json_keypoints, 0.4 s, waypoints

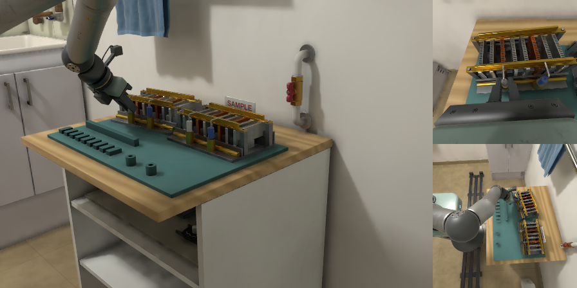R 584 165 64, 67 14 -73, 19 -98 -1, 13. Base. Camera -70 -950 400, 62 71 -34, 75 -66 -2
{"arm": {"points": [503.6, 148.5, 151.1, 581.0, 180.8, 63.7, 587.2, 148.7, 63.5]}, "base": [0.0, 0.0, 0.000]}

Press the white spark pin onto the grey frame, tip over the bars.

{"arm": {"points": [502.4, 148.3, 153.7, 578.2, 185.9, 65.8, 586.4, 143.1, 65.5]}}
